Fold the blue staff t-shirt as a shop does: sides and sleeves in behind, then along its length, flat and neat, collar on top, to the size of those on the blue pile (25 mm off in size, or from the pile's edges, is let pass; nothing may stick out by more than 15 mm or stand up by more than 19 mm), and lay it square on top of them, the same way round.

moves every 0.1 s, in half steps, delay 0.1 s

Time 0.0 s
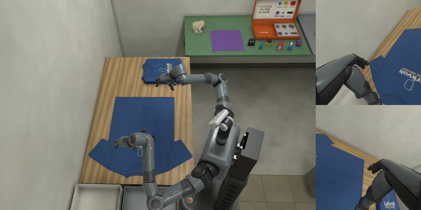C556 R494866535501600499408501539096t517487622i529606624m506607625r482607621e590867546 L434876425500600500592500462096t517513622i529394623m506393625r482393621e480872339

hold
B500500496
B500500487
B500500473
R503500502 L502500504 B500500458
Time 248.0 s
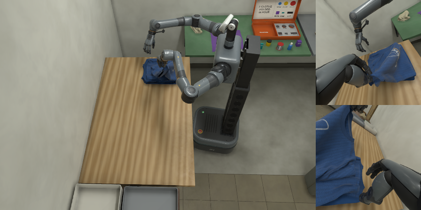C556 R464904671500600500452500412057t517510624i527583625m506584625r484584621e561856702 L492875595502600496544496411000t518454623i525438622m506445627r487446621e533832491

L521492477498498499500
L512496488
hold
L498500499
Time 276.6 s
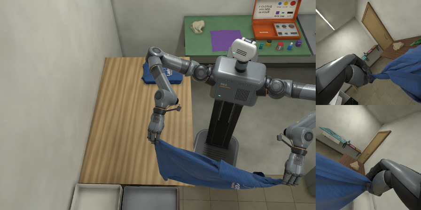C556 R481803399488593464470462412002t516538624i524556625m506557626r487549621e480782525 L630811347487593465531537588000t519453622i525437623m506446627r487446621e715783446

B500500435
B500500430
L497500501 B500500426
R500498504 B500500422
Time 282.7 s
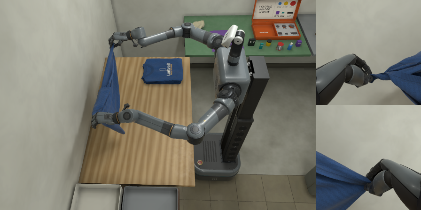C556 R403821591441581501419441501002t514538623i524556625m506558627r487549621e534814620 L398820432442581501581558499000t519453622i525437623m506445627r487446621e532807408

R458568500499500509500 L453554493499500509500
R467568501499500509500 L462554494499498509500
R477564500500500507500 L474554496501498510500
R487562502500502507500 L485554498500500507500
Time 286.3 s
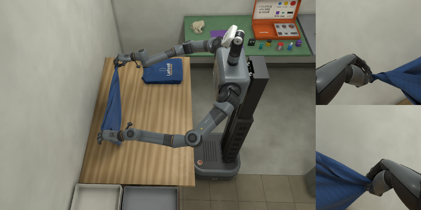C556 R405869590440580501420440501002t514538623i524556625m506558627r487549621e539843610 L399863430441580500580559499000t519453622i525437623m506445627r487446621e534835415

R533522499499500497500 L531520500499500497500
R535522500500500496500 L533524499500500496500
R537524501500500496500 L535526500500500496500
R539526500500500496500 L538528499500500496500
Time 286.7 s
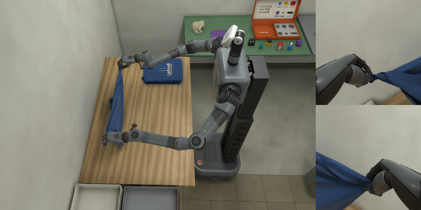C556 R412874590443582501418443501002t514538623i524556625m506558627r487549621e545846613 L405868430443582500582557499000t519453622i525437623m506445627r487446621e539837412

R542530500500500496500 L540528499500500496500
R545530499499500495500 L542530500500500496500
R547530500500500493500 L544532501500500493500
R548532501501500494500e535504523 L545534499500500493500
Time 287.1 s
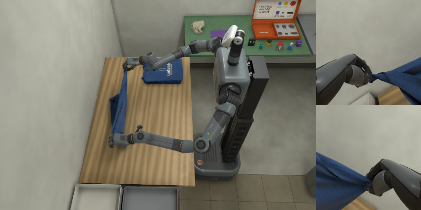C556 R421880589446584500416446501002t514538623i524556625m506558627r487549621e552849617 L414874430446584500584554499000t519453622i525437623m506445627r487446621e546840408

R548534501500500496500 L547534500500500493500
R549534499499500495500 L549536499
R552532499500500493500 L549534499500500496500
R554534500500500493500 L549538499500500493500e534500483
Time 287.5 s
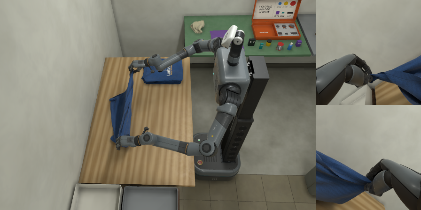C556 R432887590449586501414449501002t514538623i524556625m506558626r487549621e560851621 L425882429449586500586551499000t519453622i525437623m506446627r487446621e554842404

R554536500500500493500 L550538498500500493500
R554536500500500493500 L552538499500500493500
R554536500500500493500 L551538500500500493500
R556536501500500493500 L552538499501500491500
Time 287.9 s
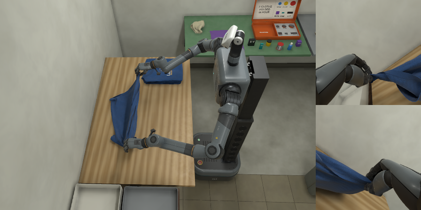C556 R444895589454589500411454501002t514538623i524556625m506558626r487549621e569853623 L436890429454589500589546499000t519453622i525437623m506446627r487446621e562844401

R556536501501500491500 L552540499501500491500
R554536500501500491500e535494512 L552538499501500491500
R555538498501500491500e533494511 L552538499501500491500
R554538500501500491500 L550538498501500491500
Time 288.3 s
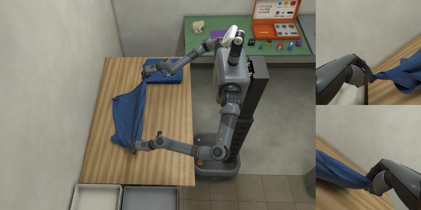C556 R456903589459591501409459501002t514538623i524556625m506558626r487549621e577853625 L448899429460592500592540500000t519452622i525437623m506446627r487446621e570844399

R554536500498500492500 L551538500500500493500
R554534500498500492500 L551538500498500492500
R554534500501500491500 L551538500499500490500
R551534500501500491500 L548534498501500491500e524492491
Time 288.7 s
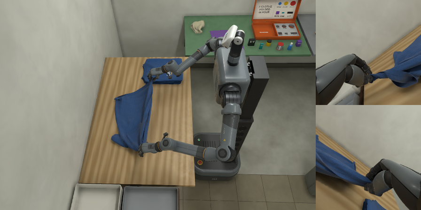C556 R469911589465594500406465501002t514538623i524556625m506558626r487549621e586853627 L459907429465594500594535500000t519452622i525437623m506446627r487446621e577845398

R551534500500500493500 L548534498501500491500e526492492
R549530499500500493500 L548532498500502493500e526494495
R549528499500500493500 L547530500500502493500
R548528501501500491500 L547530500500500493500
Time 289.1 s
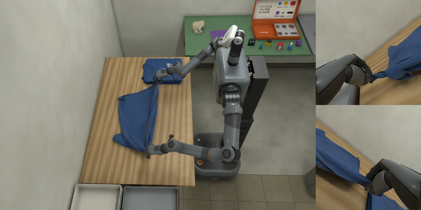C556 R480918589470595500405470501002t514538623i524556625m506557626r487549621e593853627 L469914429471596500596529499000t519452622i525437623m506445627r487446621e583844397

R547526500501500491500 L545528499500500493500
R545524499500500493500e522488506 L543526498500500493500
R544524501500500493500e522488506 L540524499500500493500
R540522499500500493500 L539522500500500493500
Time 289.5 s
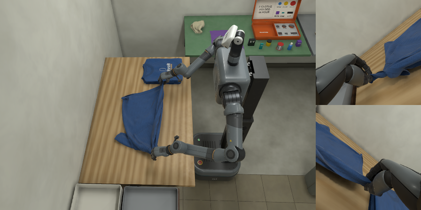C556 R490924589476597501403476501002t514538623i524556625m506557626r487549621e599851628 L479921429476597500597524499000t519452622i525437623m506445627r487446621e589844396

R538520499500500493500 L538520499501500494500
R535516500499500495500 L536520498500500496500
R534516502500500496500 L533518499500500496500
R532514501500500496500 L531516500500500496500
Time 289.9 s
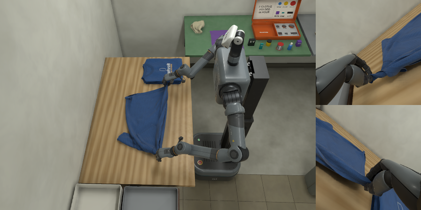C556 R498928589480598500402480501002t514538623i524556625m506557626r487549621e604850628 L488925429480598500598520499000t519452622i525437623m506445627r487446621e594843396

R526512499500500496500 L525512501500500496500
R514508499 L513508501
hold
hold
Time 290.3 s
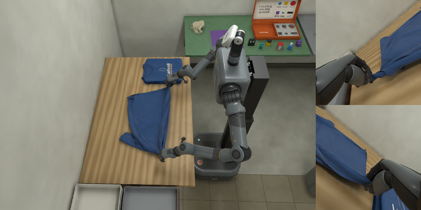C556 R503930589482598501402482501002t514538623i524556625m506557626r487549621e607850627 L492927429482598500598518499000t519452622i525437623m506445627r487446621e596843397

L501500498
hold
hold
hold
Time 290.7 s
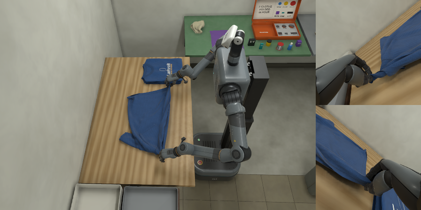C556 R503930589482598501402482501002t514538623i524556625m506557626r487549621e607850627 L492927429482598500598518499000t519452622i525437623m506445627r487446621e597843397

hold
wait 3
R506504501499500497500 L504504500499500497500
R512510500 L510510499
R514514499500500496500 L515516498499500497500
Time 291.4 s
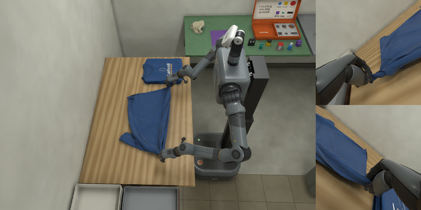C556 R504931589483599500401483501002t514538623i524556625m506557626r487549621e607850628 L492928429483599500599517499000t519452622i525437623m506445627r487446621e596843396

R518516501500500496500 L518520497500500496500
R518516501499500495500 L518520497500500493500
R521518501500500493500 L520522498500500493500
R521518501501500494500 L520522498499500495500
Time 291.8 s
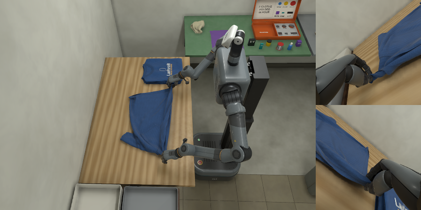C556 R508934589487599500401487501002t514538623i524556625m506557626r487549621e608850627 L497932428487599500599513499000t519452622i525437623m506445627r487446621e597843397

R522520499501500494500 L520524498500500496500
R519518500499500495500 L518522497500500496500
R519516500499500495500e500496504 L518520497500500496500e498496496
R514514499500500496500e498496503 L515516498500500496500e498496496
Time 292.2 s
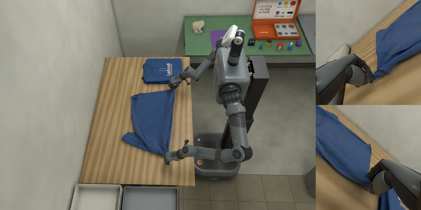C556 R512938589491600500400491501002t514538623i524556625m506557626r487549621e609850627 L501937428491600500600509499000t519452622i525437623m506445627r487446621e598844398

R512512500 L511512497500500496500
R507506500499500497500 L508508498499500497500
hold
R500500500
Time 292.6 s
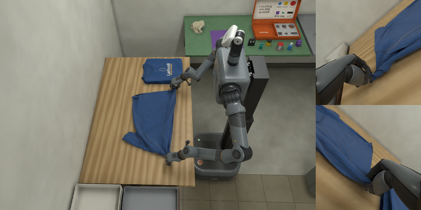C556 R514940589493600500400493501002t514538623i524555625m506557626r487549621e609849627 L503940428493600500600507499000t519452622i525437623m506445627r487446621e598844397

L500500500
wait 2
L500500500
R499500502 L497502501
hold
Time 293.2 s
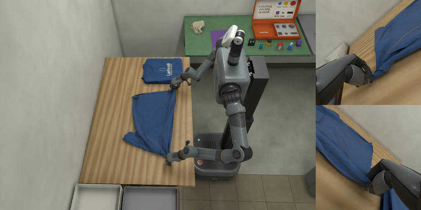C556 R514940589493600500400493501002t514538623i524555625m506557626r487549621e609849627 L503940428493600500600507499000t519452622i525437623m506445627r487446621e598844397

hold
R500500500
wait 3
Rt506525489i499487494m500490495r500502500 Lt501481490i500506498m500510494r500497500
Rt504506497i500502499m500504498r499511501 Lt499502499i500497501m500495499r499492500
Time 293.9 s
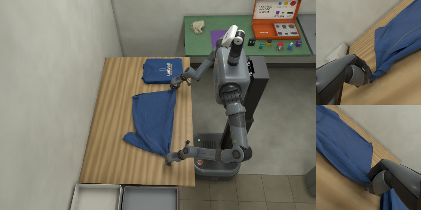C556 R514940589493600500400493501002t514538623i524555625m506557626r487549621e609849627 L503940428493600500600507499000t519452622i525437623m506445627r487446621e598844397

R500500500t503484500i502517500m500514499r497530502 Lt499522502i501486502m500482499r498481500
Rt503474500i502522500m500518499r497529500 Lt498535502i502483502m500478499r498479500
Rt502472500i502524499m500516499 Lt498534502i501485501m500482499
Rt500485500i501513500m500513500r499507498 Lt499519499i501493500m500488498r499489500
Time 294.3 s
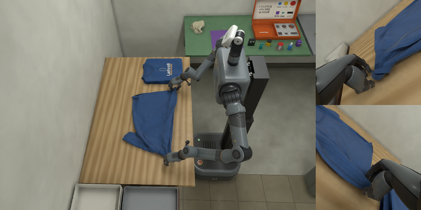C556 R514940589493600500400493501035t517521624i526573625m506572625r485577623e609849627 L503940428493600500600507499034t518476624i526423625m506427626r485427621e598844397

Rt500496500i500505500m500507500 Lt499507499i500498500m500494499
hold
Ri500499500
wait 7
R501492503 L501492494
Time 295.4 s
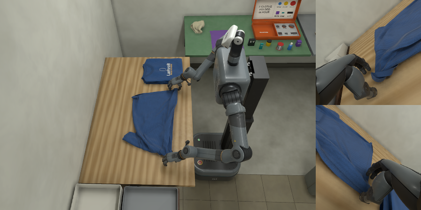C556 R514940589493600500400493501052t517512623i527581624m506581625r484581621e609849627 L503940428493600500600507499052t517488623i527419625m506419625r484419621e598844397

R504476509 L502480485
R502460515 L502468478
R502450515 L500460477
R497444512 L497452482
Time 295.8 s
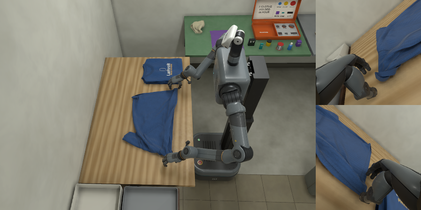C556 R514936591493600500400493501052t517512623i527581624m506581625r484581621e609845630 L503936425493600500600507499052t517488623i527419625m506419625r484419621e598840395

R493440508 L496446491
R486438503e483450529 L494444499
R483438501e476450528 L490442501
R477438500 L486444503
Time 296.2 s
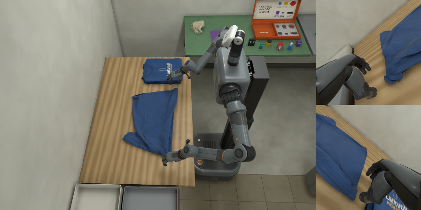C556 R513923593493600500400493501052t517512624i527581624m506581625r484581621e608835636 L502924422493600500600507499052t517488623i527419625m506419625r484419621e597829391

R474442496 L483446506
R476450493 L481450505
R477456491 L481456508e473452491
R484470492 L487470506e478464494
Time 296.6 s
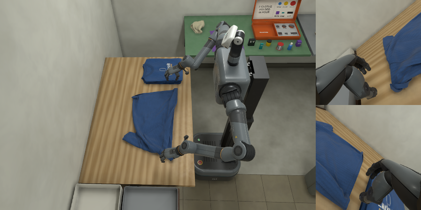C556 R508910592493600500400493501052t517512624i527581624m506581625r484581621e602827640 L498913423493600500600507499052t517488623i527419625m506419625r484419621e594819388

R492486498 L493486503e494490499
hold
hold
hold
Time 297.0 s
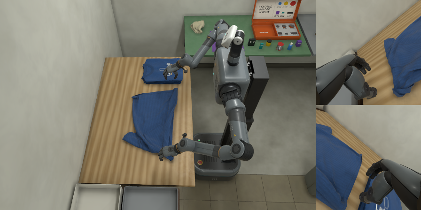C556 R505906592493600500400493501052t517512624i527581624m506581625r484581621e600825641 L496909424493600500600507499052t517488623i527419625m506419625r484419621e591815387

R490496497500498500500 L487494506501502498500
R478492494 L473488514499504497500
R471488494501498498500 L464482518499506497500
R468488495499496497500 L460480520499508497500
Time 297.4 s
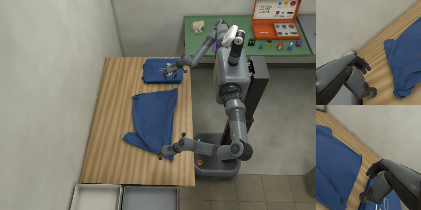C556 R503905591493600500400493500052t517512624i527581624m506581625r484581621e598825641 L494907425494600500600506498052t517488623i527419625m506419625r484419621e588815387

R465486493499496497500 L457478525499508497500
R464484490499496497500 L455476529499508497500
R461482488500496496500 L451476531500508496500
R457482490502496497500 L447478531500508496500
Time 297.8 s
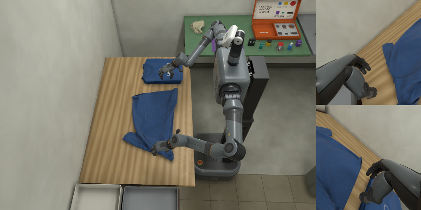C556 R496903589495600499400495498052t517512624i527581624m506581625r484581621e592826641 L484903431496600500600504492052t517488623i527419625m506419625r484419621e580815387

R455484489501496498500 L446478533499510497500
R453484488499496497500 L444478534499510497500
R454484487500496496500 L443480536499510497500
R452484487499496497500 L442482538499510497500
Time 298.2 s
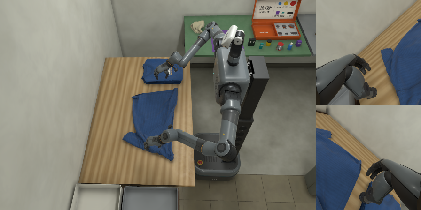C556 R486899587498600500400498495052t517512624i527581624m506581625r484581621e583829640 L473898438499600500599501485052t517488623i527419625m506419625r484419621e570819389

R450486486499496497500e455508489 L444486539499512497500
R450486486501496498500e453506488 L444486539500514500500
R453486486500494500500 L444486539499514502500
R454486487500494500500 L449488539500512500500
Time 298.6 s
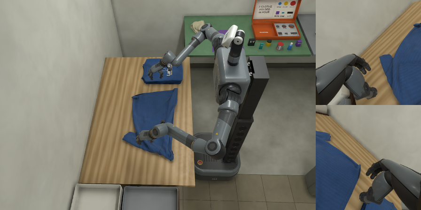C556 R475896584500600500400500491052t517512624i527581624m506581625r484581621e573831637 L460895446500600500597500476052t517488623i527419625m506419625r484419621e558824394

R454488487500496500500 L450488540502512501500
R456490488499496502500 L453490540502512501500
R458490489499496502500 L454490538499512502500e455504529
R461490488502496501500 L456492534499512502500
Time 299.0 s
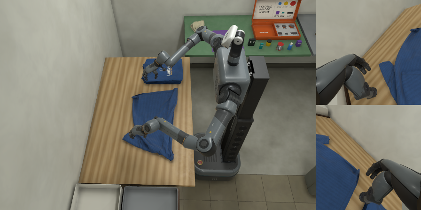C556 R466894580500600500401500488052t517512624i527581624m506581625r484581621e565833634 L449893455501600500595500467052t517488623i527419625m506419625r484419621e548828400

R463492487502496501500 L462494533500510500500
R465492488500496500500 L465496531500508500500
R471494490 L469496528500508500500
R476496493500498500500 L475498522502508501500
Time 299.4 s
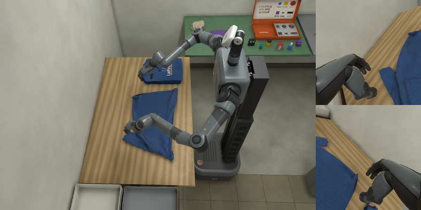C556 R457892578500600500401500484052t517512624i527581624m506581625r484581621e558834630 L440892462501600500592499460052t517488623i527419625m506419625r484419621e539828407

R488498497 L486498512
hold
hold
L503500499
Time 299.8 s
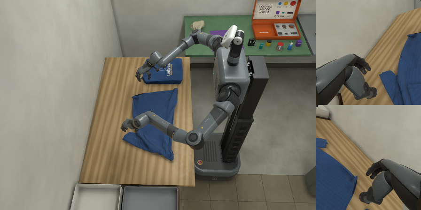C556 R454892577501600500401501483052t517512624i527581624m506581625r484581621e555835628 L436891465500600500590500457052t517488623i527419625m506419625r484419621e536829410

R500500500
hold
R498504499 L500504500
R500512500e500510500 L500514500e500512500
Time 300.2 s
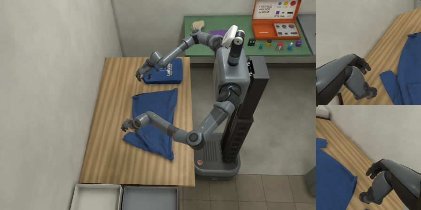C556 R454891577500600500401500484052t517512624i527581624m506581625r484581621e555835628 L437891465500600500590500457052t517488623i527419625m506419625r484419621e536829410

R502526501e501526503 L500528500e500526500
R502540501e502540501 L500540500e500540500
R498552499e501546498 L500550500e499546502
R498552499e501546498 L500550500e501546503
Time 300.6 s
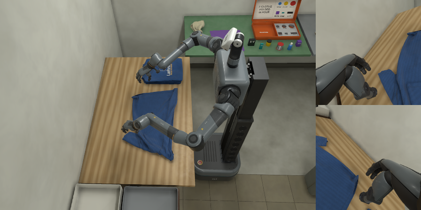C556 R454897577500600500401500484052t517512624i527581624m506581625r484581621e555840628 L437897465500600500590500457052t517488623i527419625m506419625r484419621e536834410

R500544500e502542501 L500544500e500542500
R500540500e502542501 L500540500e500542500
R500538500e502542501 L502540501e500542500
R500540500e502540501 L502540501e500542500
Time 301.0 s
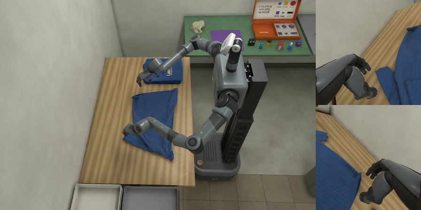C556 R454908577500600500401500484052t517512624i527581624m506581625r484581621e555850628 L437908465500600500590500457052t517488623i527419625m506419625r484419621e536844410

R500540500e502540501 L500540500e500540500
R500538500e502538501 L500538500e500538500
R501536498e502538501 L500536500e500538500
R501532498e501536503 L500532500e498536499
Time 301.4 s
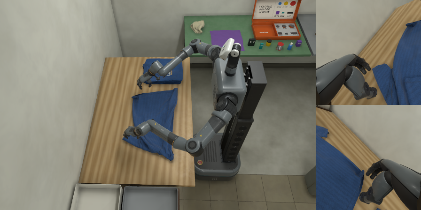C556 R454916577500600500401500484052t517512624i527581624m506581625r484581621e555859628 L437916465500600500590500457052t517488623i527419625m506419625r484419621e536853410

R500522500e500530504 L500524500e499530497
hold
hold
R502500501
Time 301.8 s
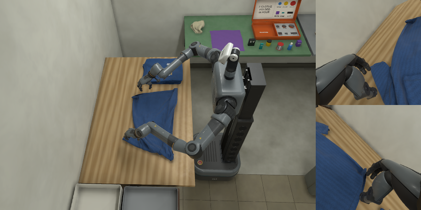C556 R454921577500600500401500484052t517512624i527581624m506581625r484581621e555865629 L437921465500600500590500457052t517488623i527419625m506419625r484419621e536859410

L503502499
hold
L500502500
L500510500
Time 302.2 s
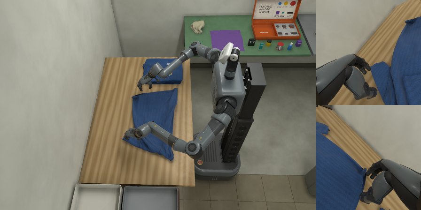C556 R454921577500600500401500484052t517512624i527581624m506581625r484581621e555864629 L437921465500600500590500457052t517488623i527419625m506419625r484419621e536859410

L500518500
L500524500
L502528501
L502532501
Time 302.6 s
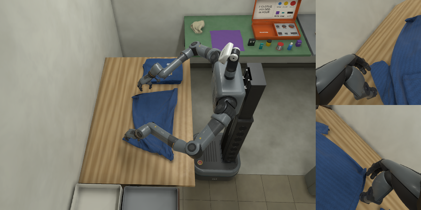C556 R454921577500600500401500484052t517512624i527581624m506581625r484581621e555864629 L437925465500600500590500457052t517488623i527419625m506419625r484419621e536860411

L500534500
L500536500
L500536500
L502534501497500501500
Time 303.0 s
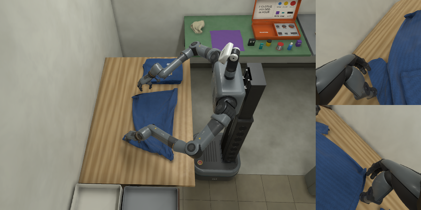C556 R454921577500600500401500484052t517512624i527581624m506581625r484581621e555864629 L437932465500600500590500457052t517488623i527419625m506419625r484419621e536863412

L500534500
L500532500
L500528500
L502524501
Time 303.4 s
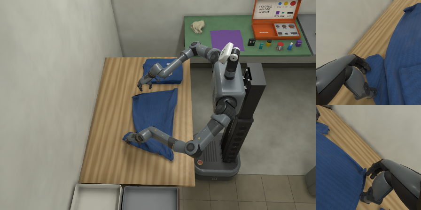C556 R454921577500600500401500484052t517512624i527581624m506581625r484581621e555864629 L437939465500600499590500457052t517488623i527419625m506419625r484419621e535867415

L502520501
hold
L500504500
hold
